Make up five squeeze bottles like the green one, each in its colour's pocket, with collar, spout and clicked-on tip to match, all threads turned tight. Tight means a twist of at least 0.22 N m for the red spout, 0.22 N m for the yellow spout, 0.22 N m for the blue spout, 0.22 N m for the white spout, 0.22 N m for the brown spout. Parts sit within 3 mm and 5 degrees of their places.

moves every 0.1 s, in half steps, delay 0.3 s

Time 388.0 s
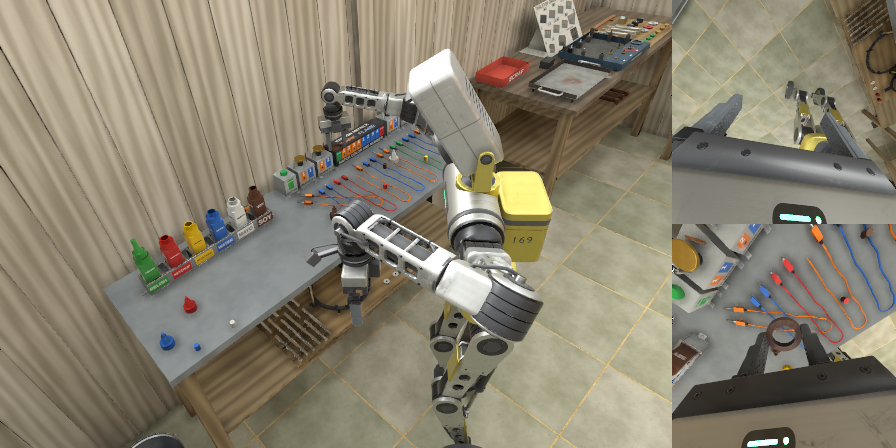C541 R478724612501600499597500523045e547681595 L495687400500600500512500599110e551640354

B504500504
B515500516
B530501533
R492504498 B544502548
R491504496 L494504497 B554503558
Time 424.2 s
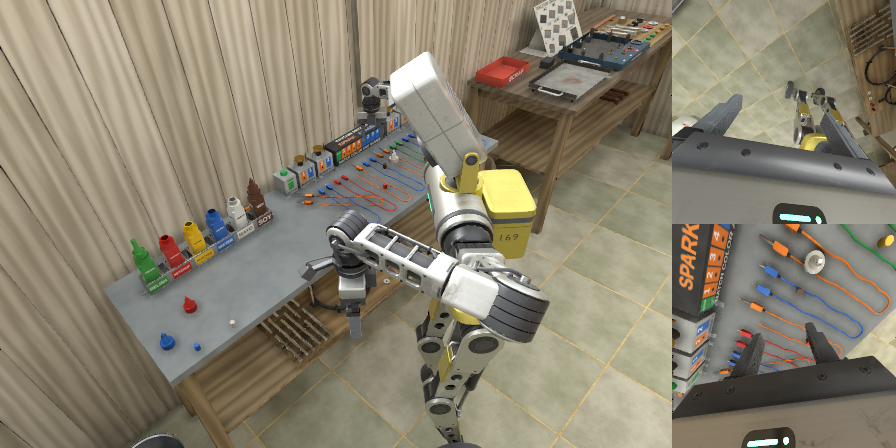C541 R515737646500600500600500493058e570677600 L493687393500600500502500600110e553640353

R559554541500480500500
R544546531502486499500
R526534518502492499500
R511524508
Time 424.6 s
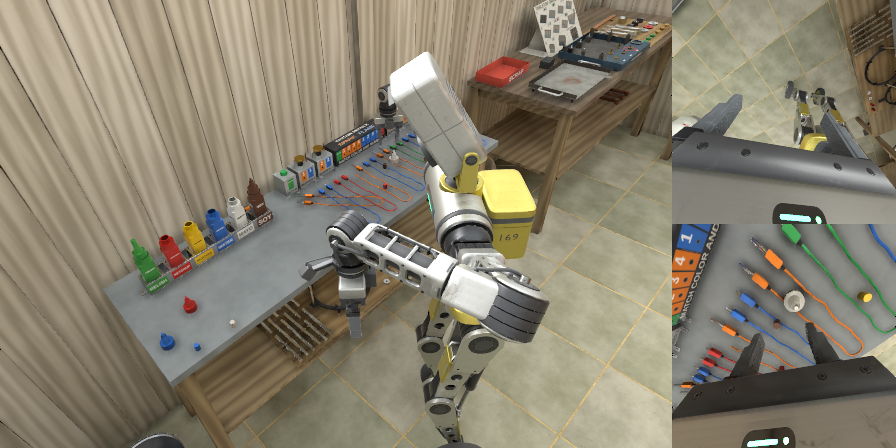C541 R531750656500600499599500511058e572678599 L493687393500600500502500600110e553640353

R504512503
R501504502
hold
hold
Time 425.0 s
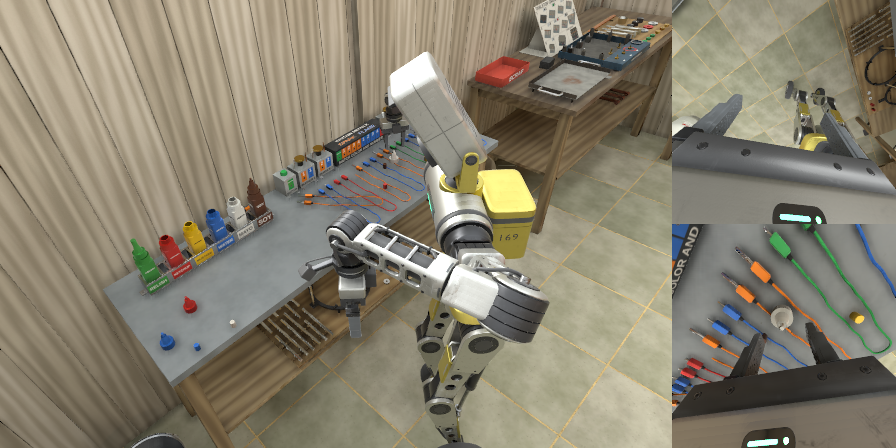C541 R536757660500600500599500517058e569679600 L493687393500600500502500600110e553640353

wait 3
R497500499
hold
R497502499
hold
R500500500
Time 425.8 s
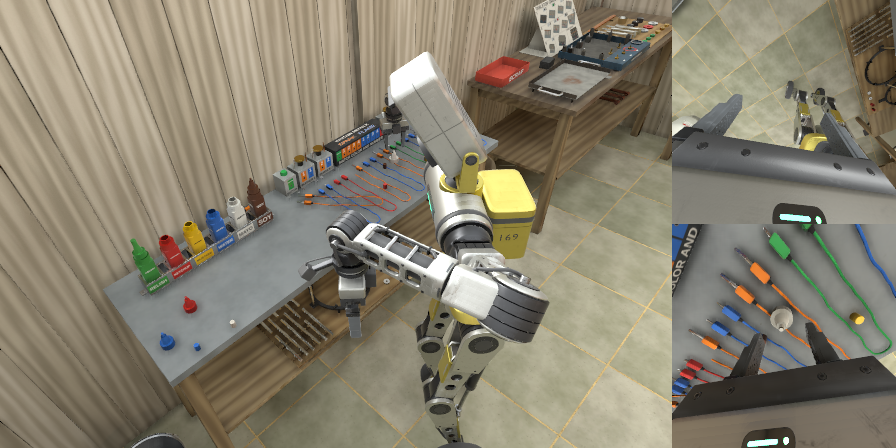C541 R536757660500600500599500516058e569679600 L493687393500600500502500600110e553640353

hold
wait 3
R498512501
R498526501
R496542502
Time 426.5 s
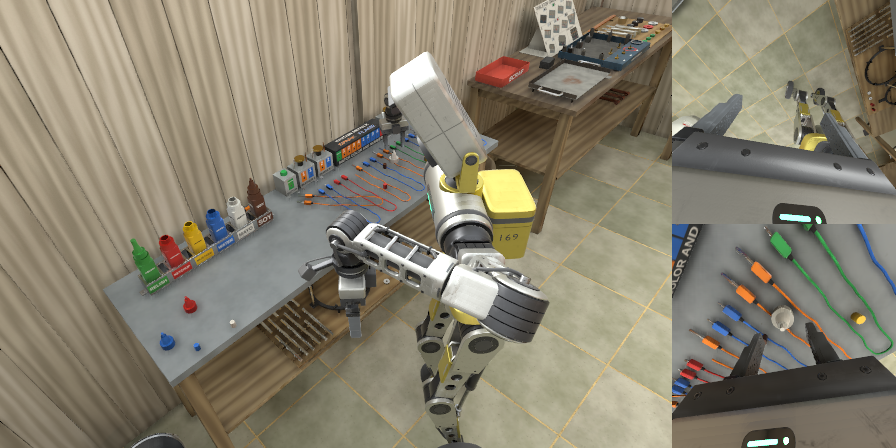C541 R535757660500600500599500517058e569679600 L493687393500600500502500600110e553640353

R499554503
R498556501
R500548500
R500534500
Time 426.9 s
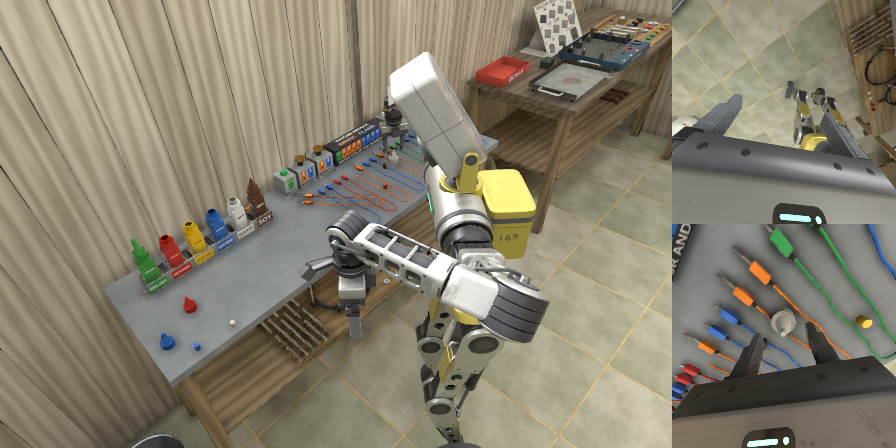C541 R535764660500600500599500517058e564682601 L493687393500600500502500600110e553640353

R501520502
R501508502
hold
R500500500
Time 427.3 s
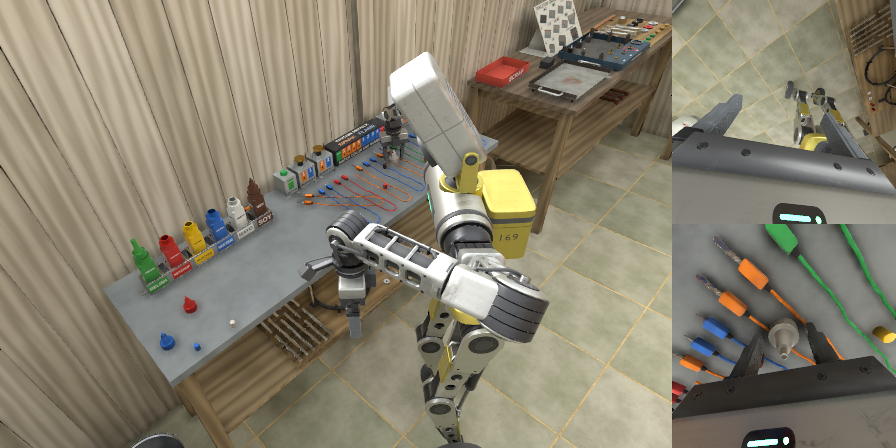C541 R535772660500600500599500517058e559685601 L493687393500600500502500600110e553640353

R500500500500500500475
hold
hold
hold
hold
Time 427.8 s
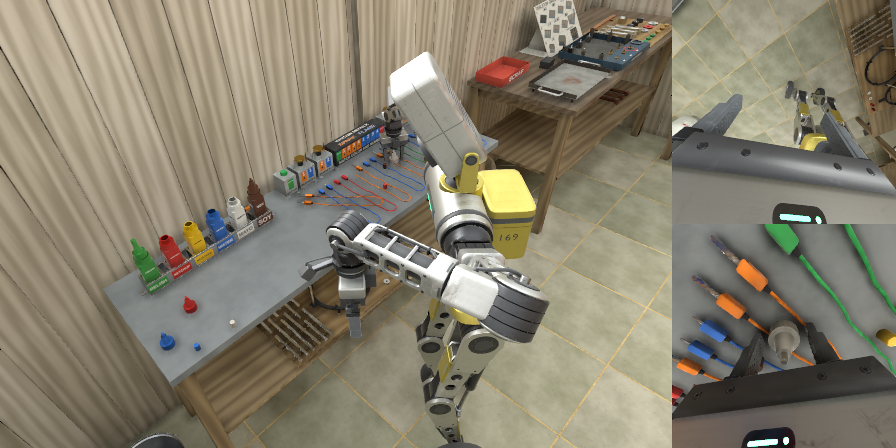C541 R535774660500600500599500516058e558685601 L493687393500600500502500600110e553640353

R500500500500500500492
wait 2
R499486498
R494468494
R481446486498500501500
R467428477
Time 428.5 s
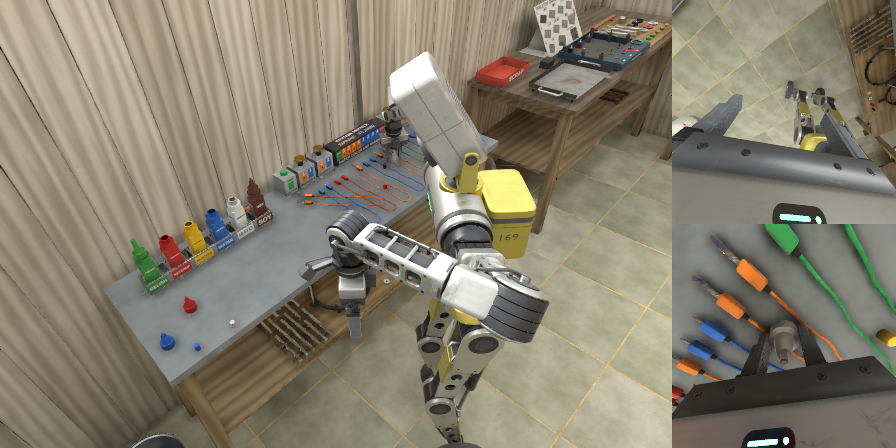C541 R535773660500600500599500517039e559685601 L493687393500600500502500600110e553640353

R456422469
R448422464e532490496
R442426461500500500500
R438432459
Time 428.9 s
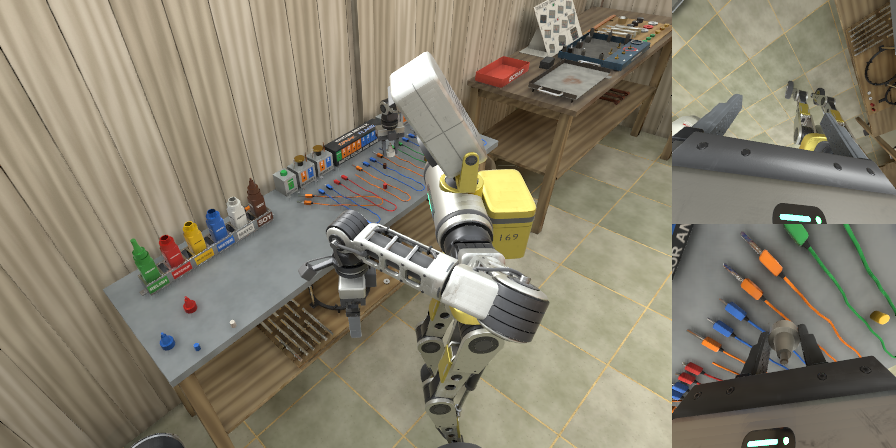C541 R528759656500600500599500517039e568680600 L493687393500600500502500600110e553640353

R436436455
R434438454
R432440455
R431442453
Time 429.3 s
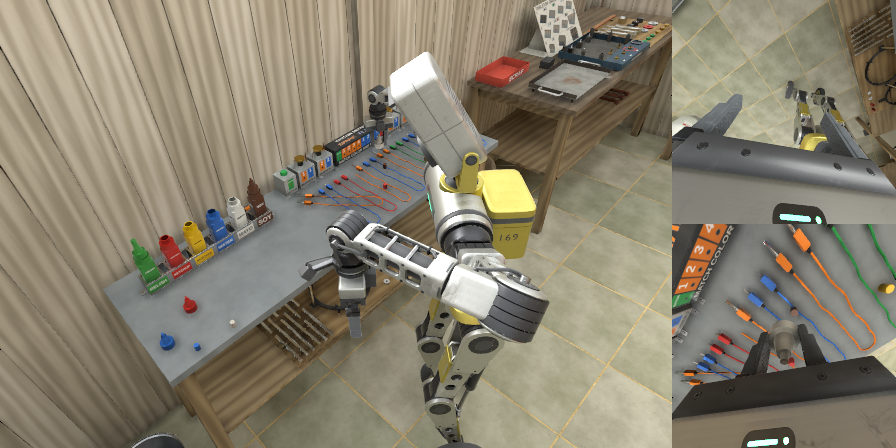C541 R517745648500600500599500517039e570679600 L493687393500600500502500600110e553640353

R434444454500500500500
R436448455
R444460460
R453474469
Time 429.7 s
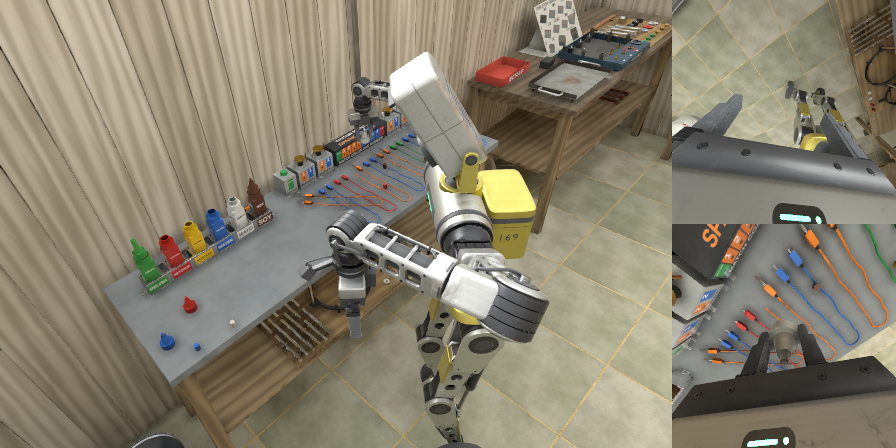C541 R501730637500600500599500517039e563680601 L493687393500600500502500600110e553640353

R469490481
R483502489
hold
R499504498
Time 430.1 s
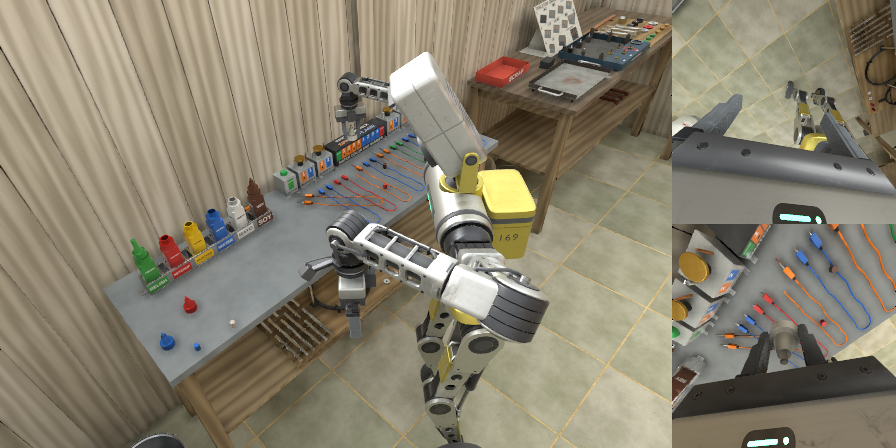C541 R492724631500600500599500517039e557681601 L493687393500600500502500600110e553640353

hold
hold
B500500501
B500500508
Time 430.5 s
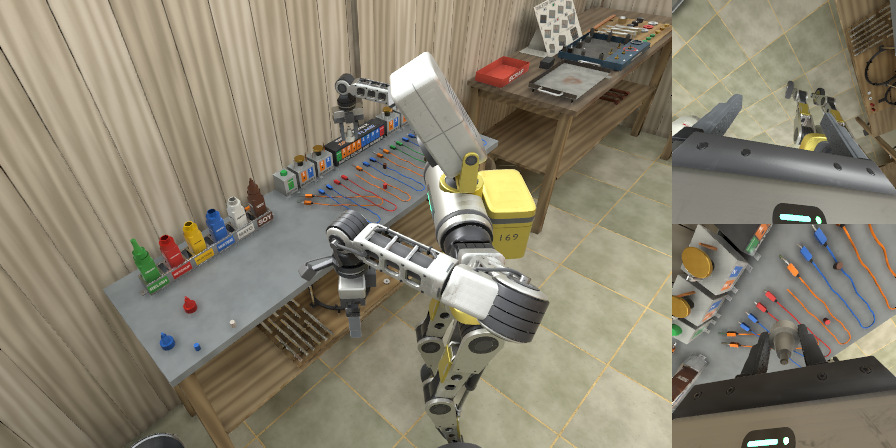C541 R490725630500600500599500517039e556681601 L493687393500600500502500600110e553640353

B500500518
B500500521
B501500514
B508500511
B523500520
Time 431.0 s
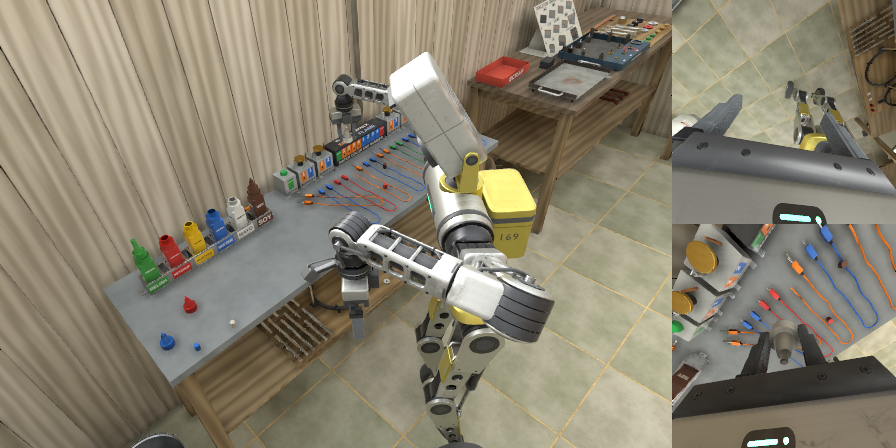C541 R486725628500600500598500519039e552681600 L495687391500600500499500600110e556640353

R495502498 B538501534
R489502497 L492504498 B549502545
B553503549
R499498498 B550502547
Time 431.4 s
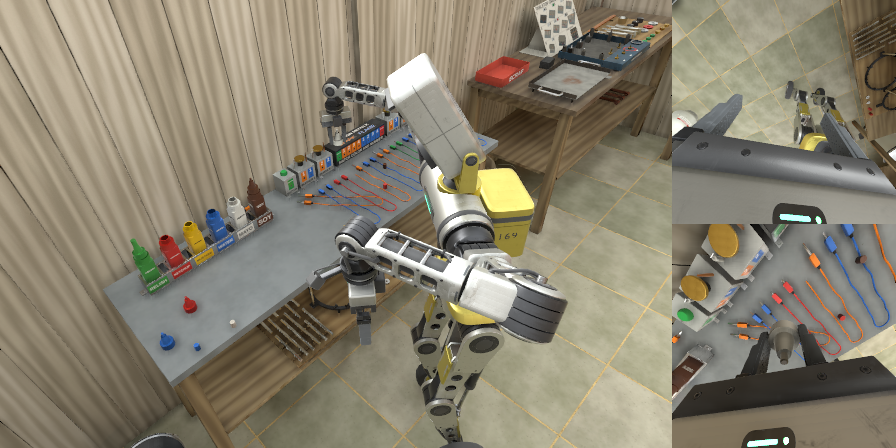C541 R471724622499600499597501525039e534681598 L495687386499600500493500600110e557640352

B540501538
B525501524
R506498503
R509498504
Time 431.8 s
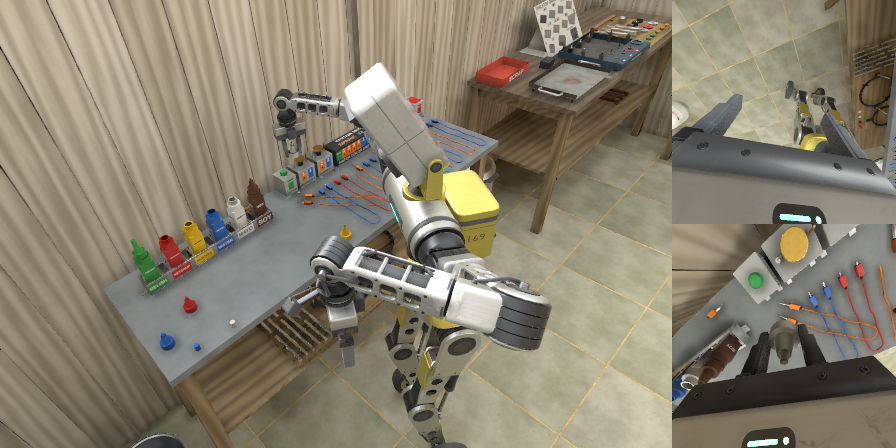C541 R432725606500600500593500537039e502681592 L485688375500600500481500598110e553640349

hold
hold
hold
hold
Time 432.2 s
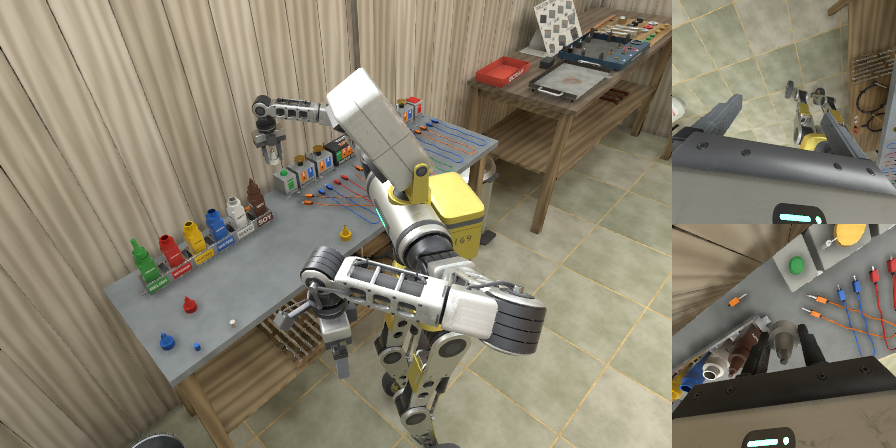C541 R421725600500600500591500541039e491681588 L484687371500600500477500597110e552640348

hold
hold
hold
R494486494
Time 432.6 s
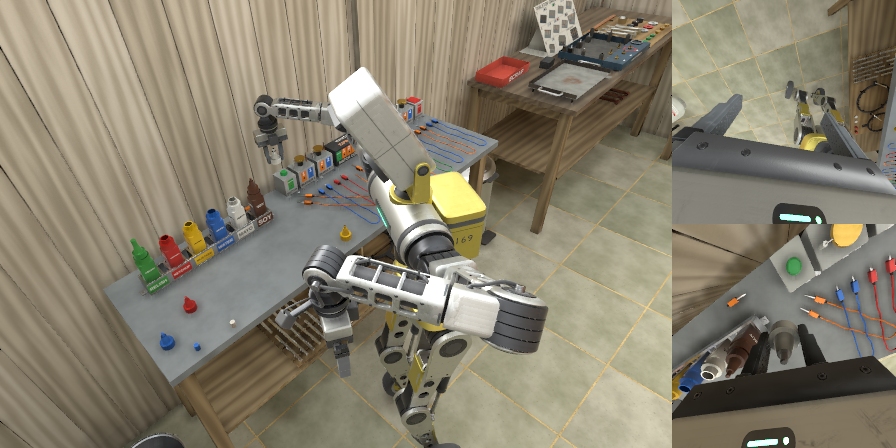C541 R421725600500600500591500541039e492681588 L484687371500600500477500597110e552640348

R489474488500496500500
R480472477500472500500
R473478467500448500500
R469484465500434500500
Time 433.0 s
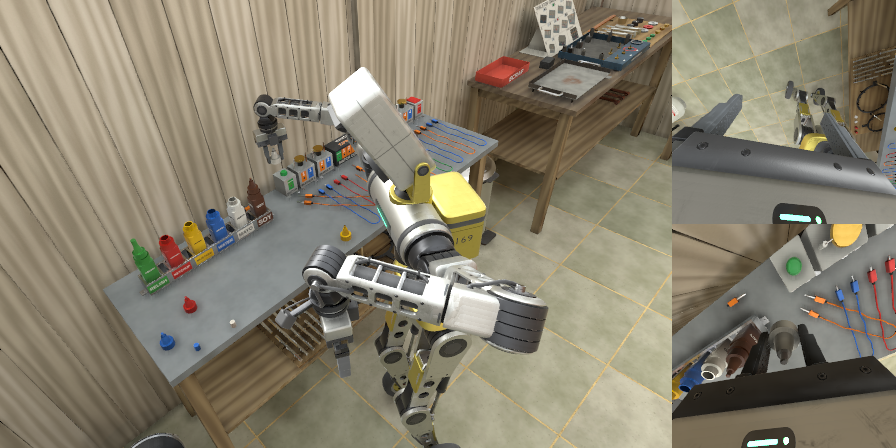C541 R421724600500600500591500541039e491681588 L484687371500600500477500597110e552640348

R469488465500430500500
R470492466500428500500
R471494468500428500500
R472496470500428500500
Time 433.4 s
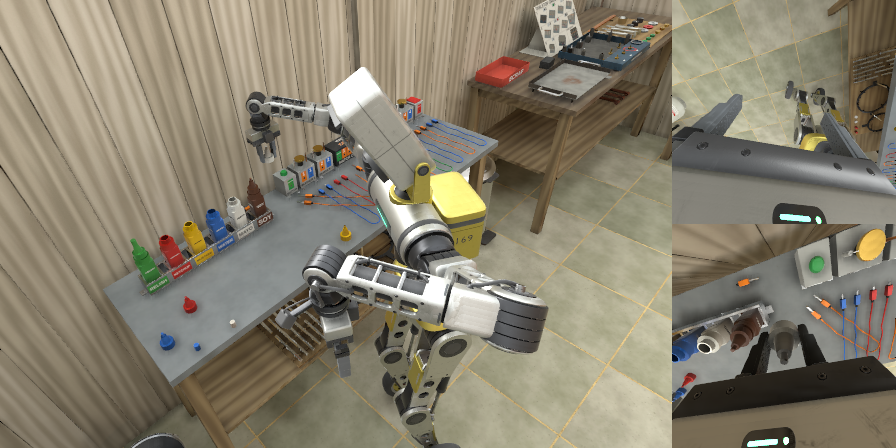C541 R415719594500600500573500568039e485681586 L484687371500600500477500597110e552640348

R475498471500428500500
R476498472500430500500
R476498472500430500500
R475498471500428500500
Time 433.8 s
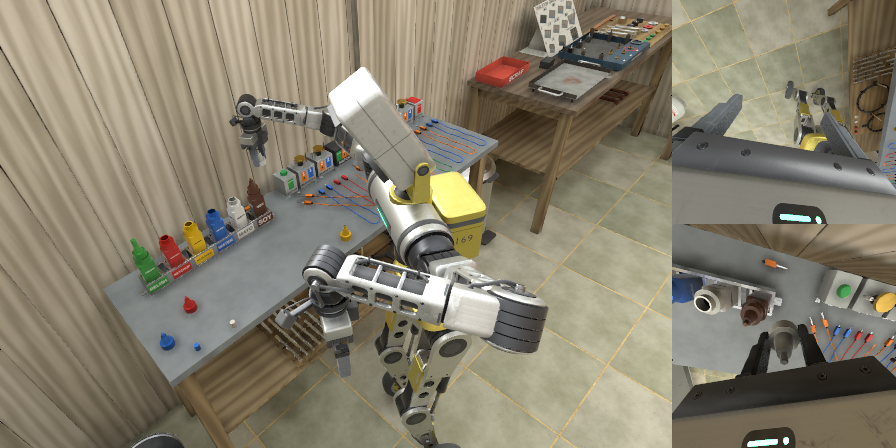C541 R409717587500600500528500596039e479682583 L484687371500600500477500597110e552640348

R475500471500428500500e475494484 Le500500500
R476500472500428500500e477492483
R476500472500428500500
R475502471500428500500
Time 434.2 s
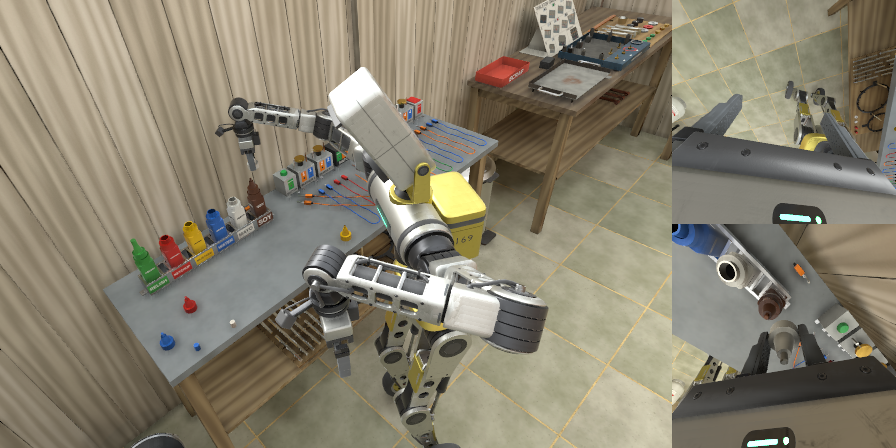C541 R403717580500600500469500595039e472682579 L484687371500600500477500597110e552640348

R473502472500428500500
R473504472500428500500
R472504470500428500500
R474506469500428500500
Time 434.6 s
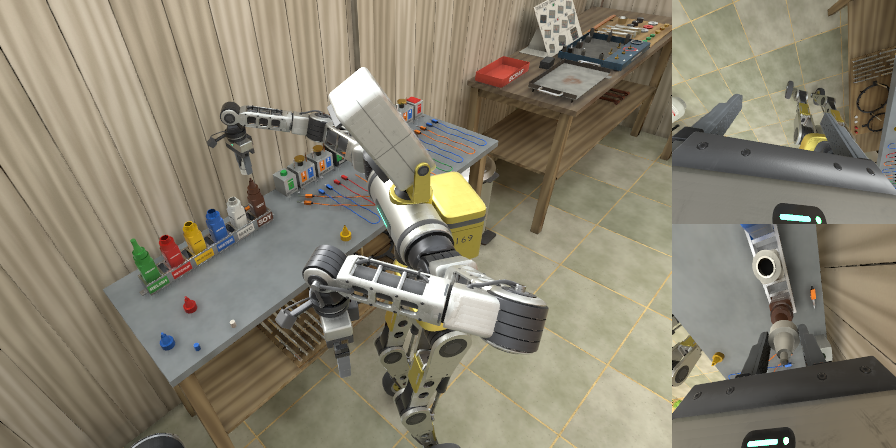C541 R398717574500600500429500571039e468681576 L484687371500600500477500597110e552640348

R473508467500428500500
R471514468500430500500
R471518468498434501500
R476524472498446501500e483500482
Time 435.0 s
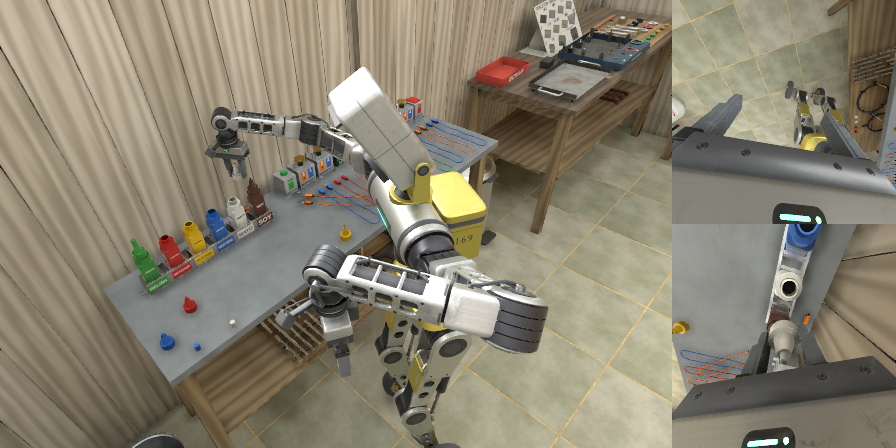C541 R392718567500600500402500518039e461682570 L484687371500600500477500597110e552640348

R481526478500462500500
R489524488501480502500
R494522494
R499512498
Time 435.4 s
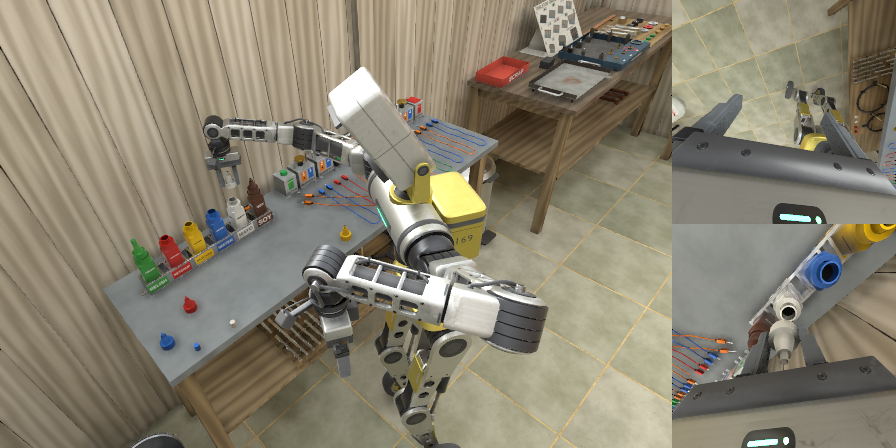C541 R386723561500600500403500474039e456682565 L484687371500600500477500597110e552640348

R500504500499500498500
hold
R500498500500500500500
hold
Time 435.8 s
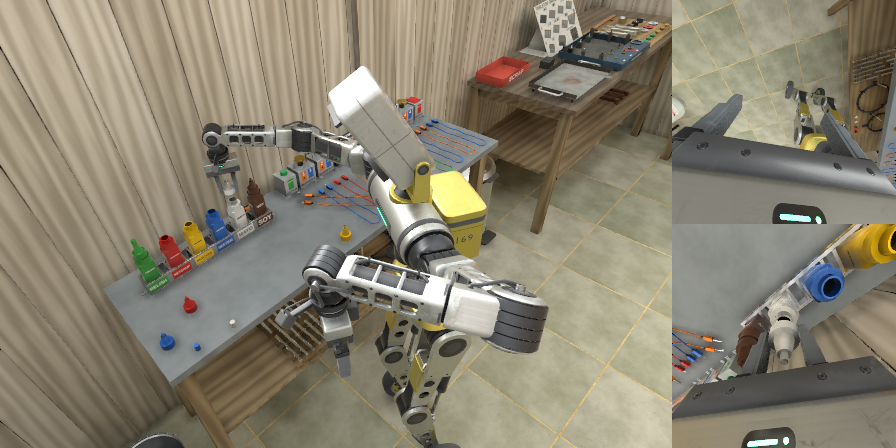C541 R385726559500600500405500469039e456683565 L484687371500600500477500597110e552640348

hold
R500500500
hold
hold
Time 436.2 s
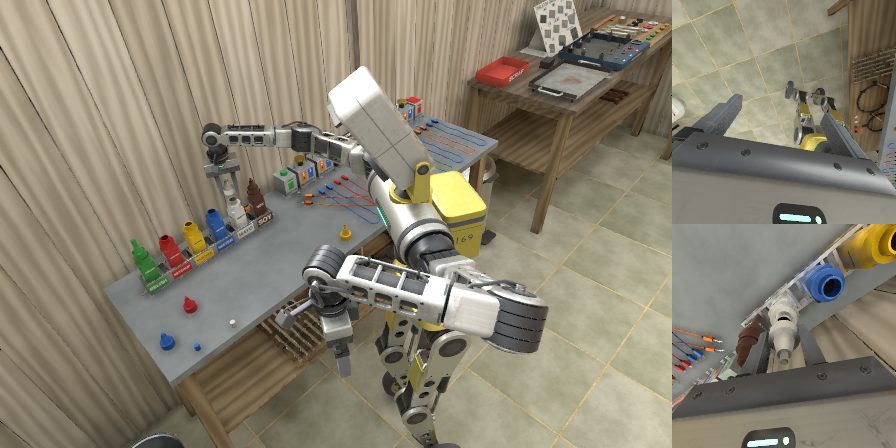C541 R385726559500600500405500468039e456683565 L484687371500600500477500597110e552640348

hold
R501500502
R503500501
R503500501
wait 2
R500516500
R499532498
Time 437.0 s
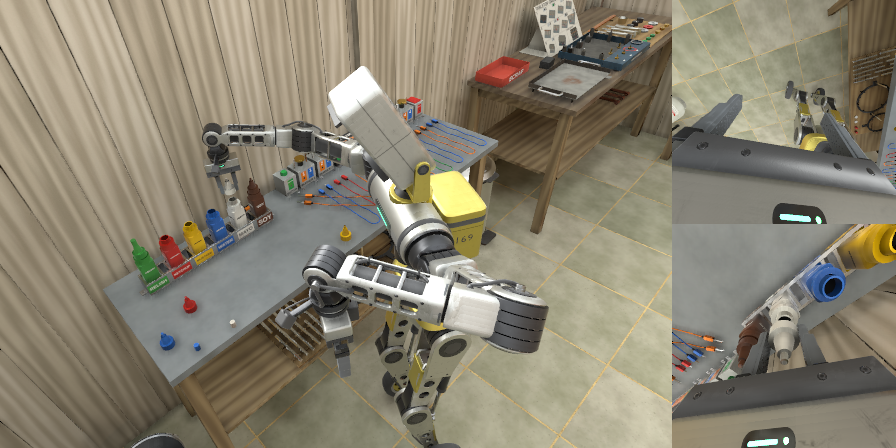C541 R385726559500600500405500468039e456683565 L484687371500600500477500597110e552640348

R499542498
R499540498
R500532500
R500522500500506500490
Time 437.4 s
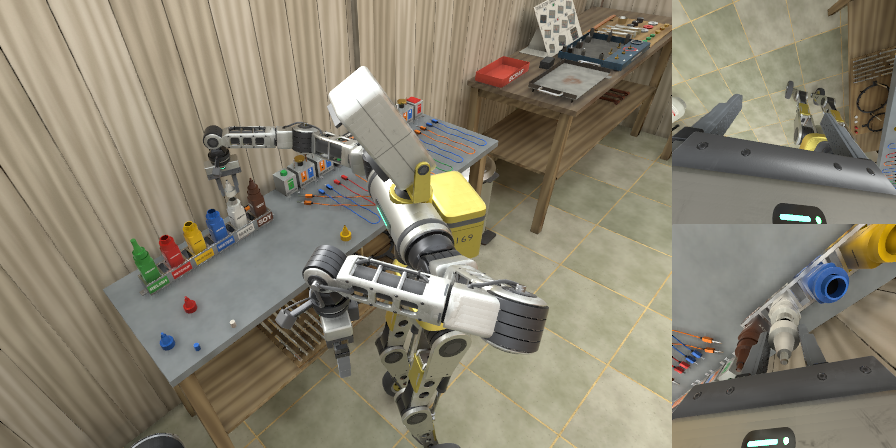C541 R385730559500600500405500469039e457684565 L484687371500600500477500597110e552640348

R500510500500534500500
R500506500500566500500
R500506500500588500500
R500504500500598500500
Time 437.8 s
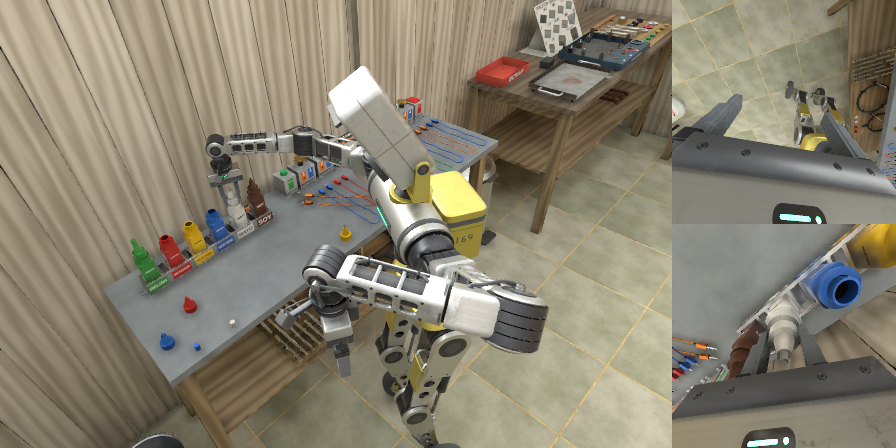C541 R385736559500600500404500473039e457687565 L484687371500600500477500597110e552640348

R500504500500602500500e498500501
R500504500500604500500
R500504500499606498500
R500504500499604498500
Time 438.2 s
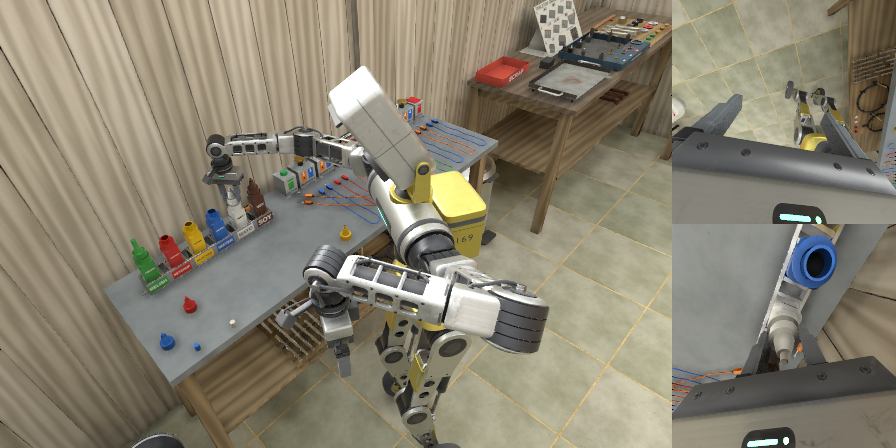C541 R385736559499600500407500537039e457688566 L484687371500600500477500597110e552640348

R500504500500604500500e497500499
R500504500500604500500
R500504500500604500500
R500502500500604500500
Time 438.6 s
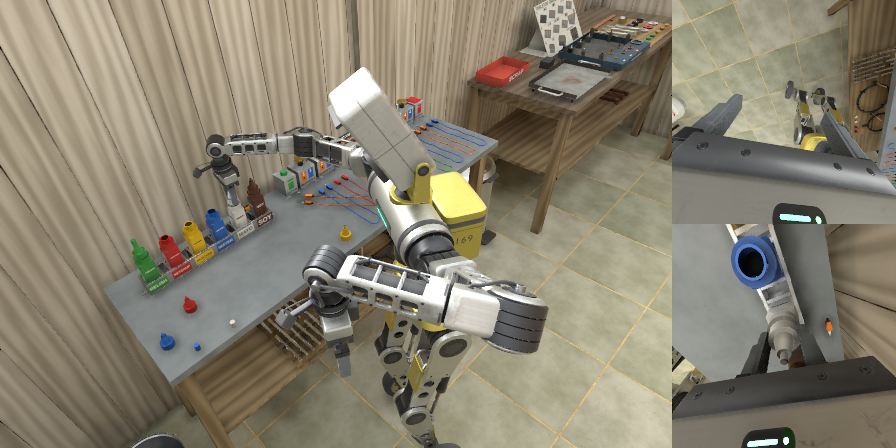C541 R385736559500600500450500587039e457688565 L484687371500600500477500597110e552640348

R500502500500606500500
R500502500500604500500e500500500
R500502500500604500500
R500502500500604500500
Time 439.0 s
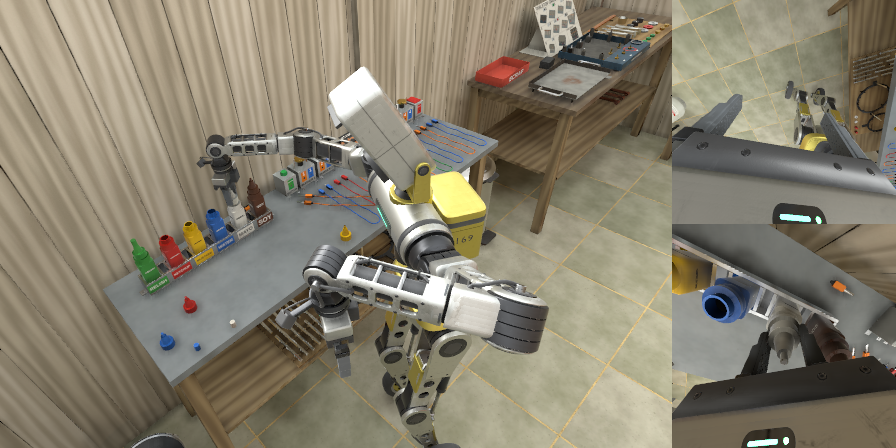C541 R385737559500600500524500597039e457689565 L484687371500600500477500597110e552640348

R500502500500604500500
R500502500500602500500e501496502
R500502500500602500500
R500500500500604500500
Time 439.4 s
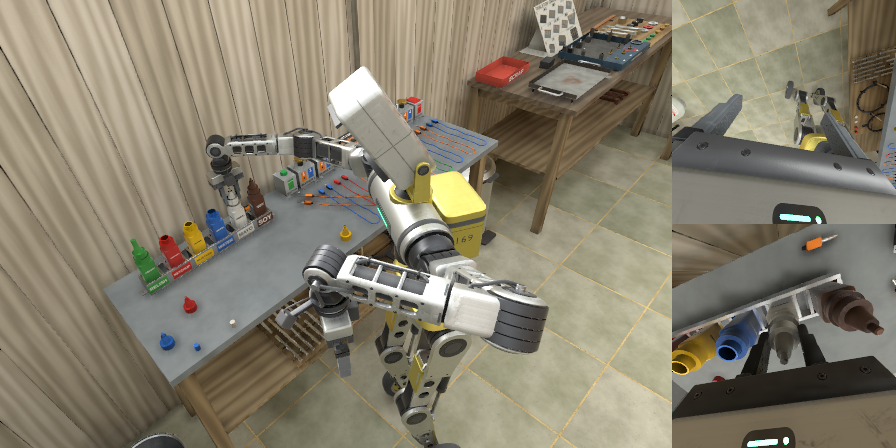C541 R385737559500600500585500553039e457689565 L484687371500600500477500597110e552640348

R500500500500604500500
R500500500502602499500
R500500500502592499500
R500500500500578500500
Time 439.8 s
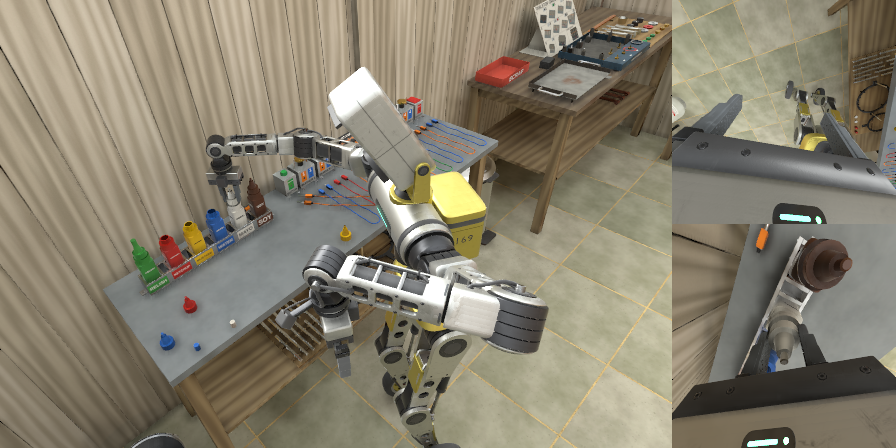C541 R385737559500600500595500470039e457690565 L484687371500600500477500597110e552640348

R500500500500550500500
R500500500500522500512
hold
R502500499500492500500
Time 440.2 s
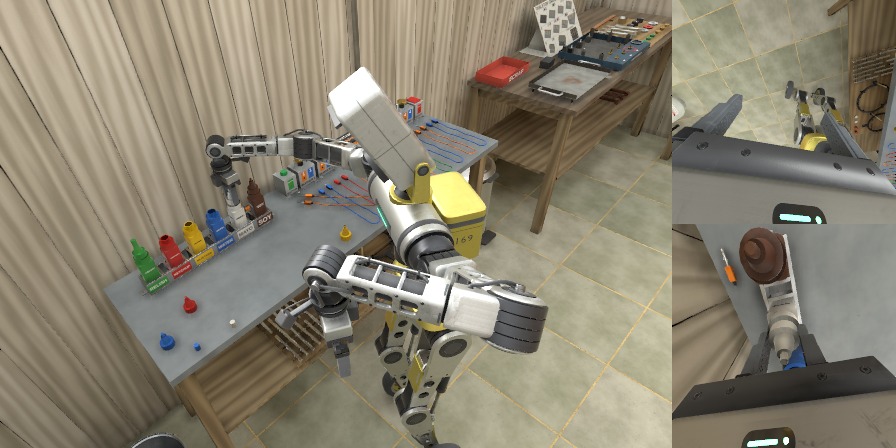C541 R385737559500600500564499423039e457690565 L484687371500600500477500597110e552640348

R500500500500464500500
R500500500500434500500
R500500500500412500500e501494502
R500500500500402500500
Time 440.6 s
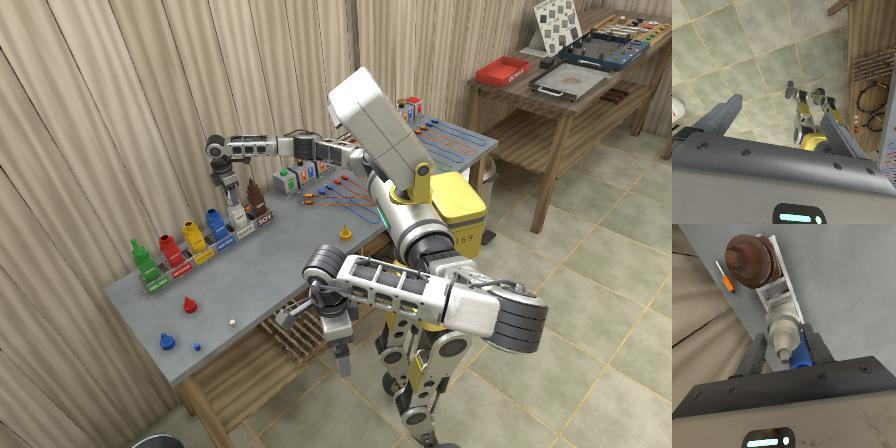C541 R385737559500600499558499418051e457691565 L484687371500600500477500597110e552640348

R500500500500398500500
R500500500500396500500
R500500500500396500500
R500500500500398500500e502492504
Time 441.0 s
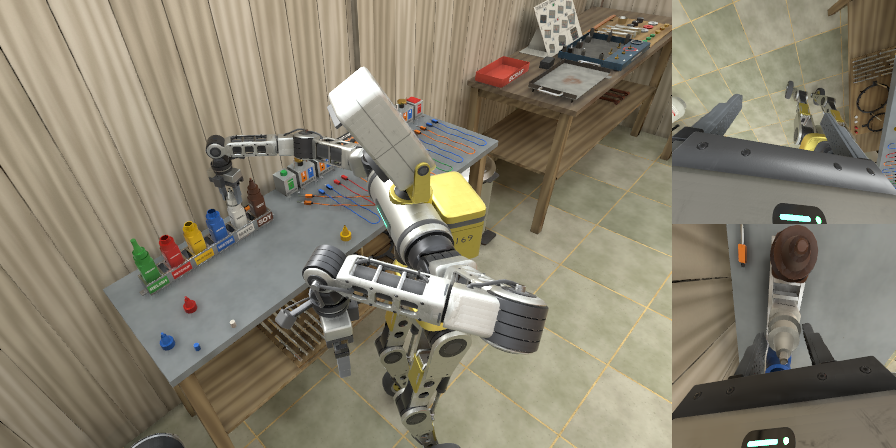C541 R385737559500600500593500464051e457690565 L484687371500600500477500597110e552640348

R500500500500398500500
R500498500499396498500
R500500500499396498500
R499500498500398500500
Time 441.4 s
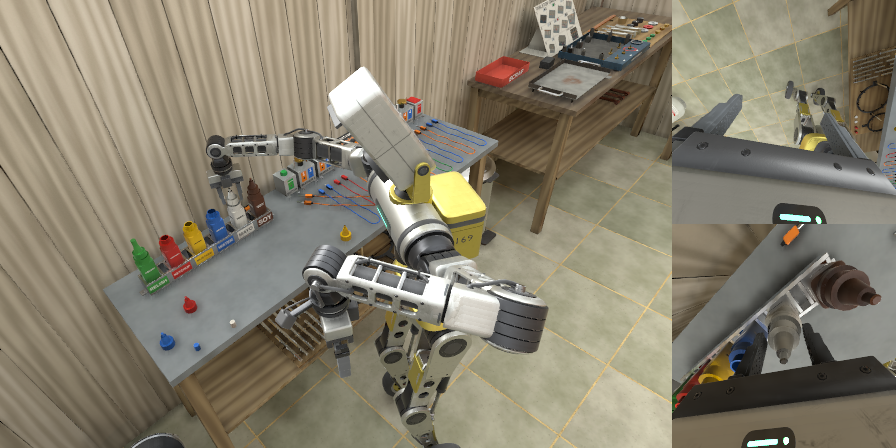C541 R385737559500600500592500539051e457689565 L484687371500600500477500597110e552640348

R500500500500398500500
R500500500499396498500
R500500500499396498500e500492500
R500500500500398500500
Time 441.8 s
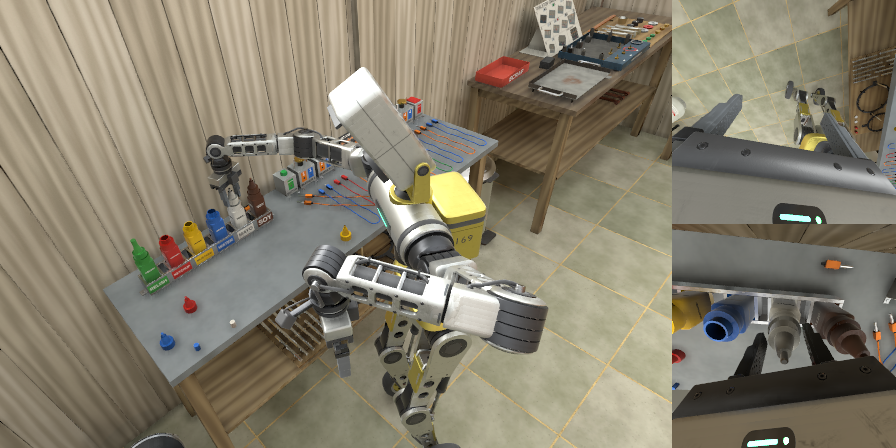C541 R385737559500600500531500595051e457689565 L484687371500600500477500597110e552640348

R501500502500398500500
R500500500499396498500
R500500500499396498500
R500500500498398501500
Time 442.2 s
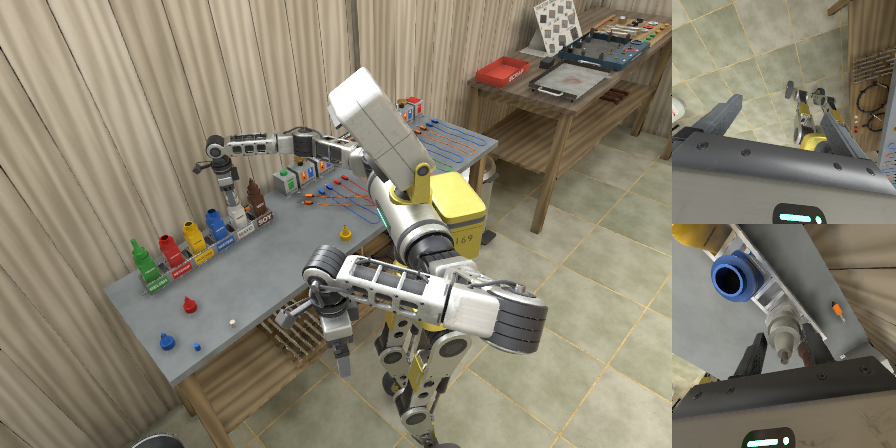C541 R385737559500600500465500594051e457688565 L484687371500600500477500597110e552640348

R500500500498398501500
R500500500500398500500e501490502
R499500498500408500500
R500500500500422500480
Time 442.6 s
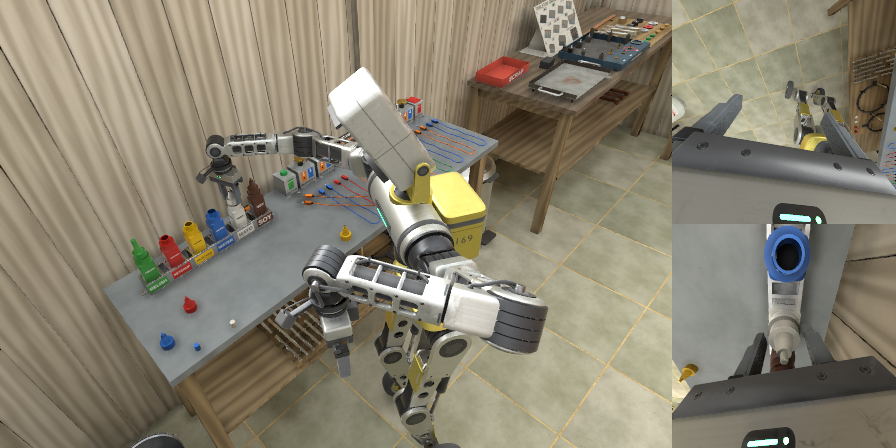C541 R385737559500600500410500543051e457688565 L484687371500600500477500597110e552640348

R500502500500452500500
R500500500500480500500
R500500500500494500500
hold
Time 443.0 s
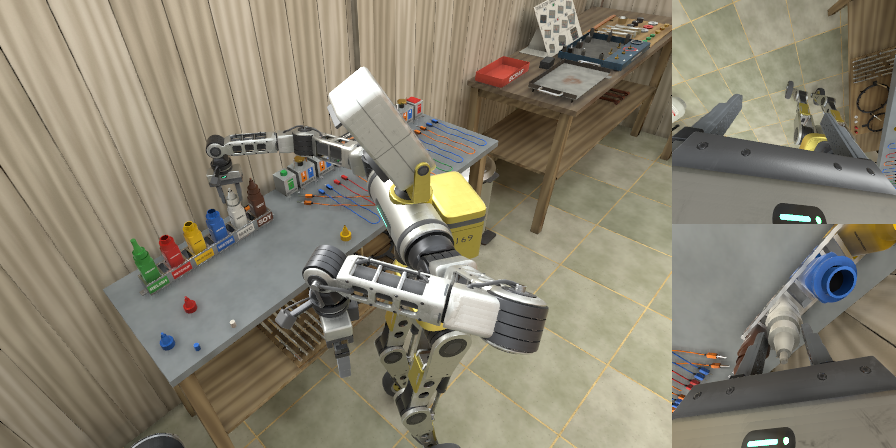C541 R385737559500600500404500473039e457687565 L484687371500600500477500597110e552640348

hold
R500500500500534500500
R500502500500570500500
R500502500500590500500
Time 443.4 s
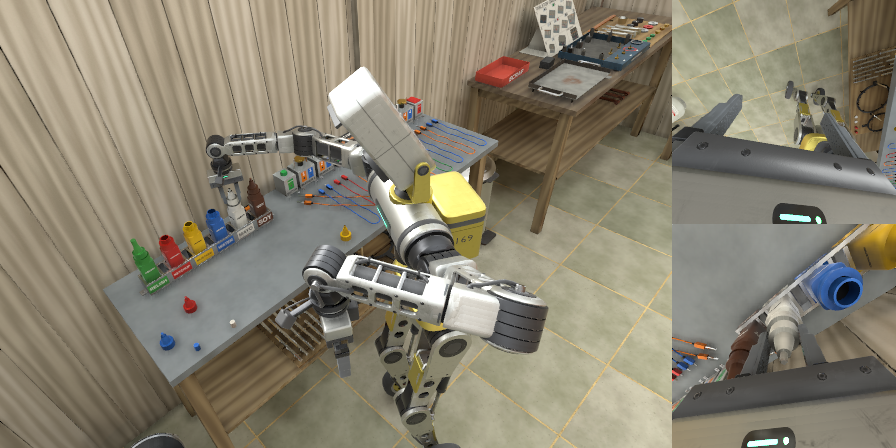C541 R385737559500600500405500468039e457687565 L484687371500600500477500597110e552640348

R500502500500598500500
R500502500500602500500
R500502500502604499500
R500502500502604499500e500494500
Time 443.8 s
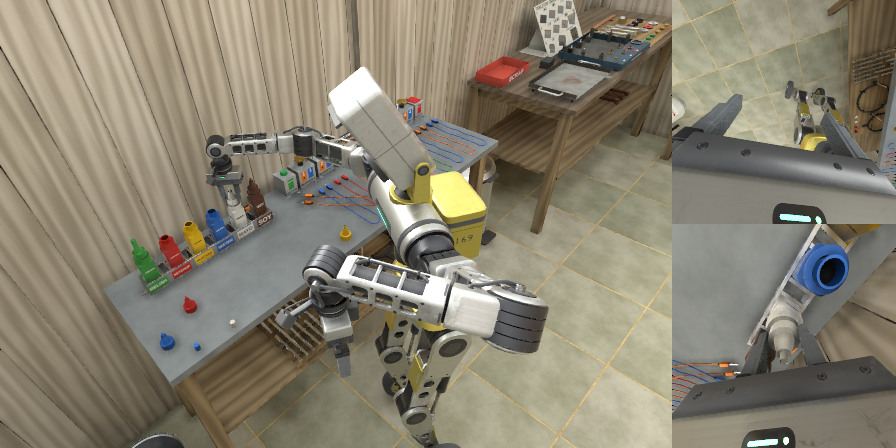C541 R385737559500600500400500510039e457688565 L484687371500600500477500597110e552640348

R501502502500604500500
R501502502500604500500
R500502500502604499500
R500502500502604499500
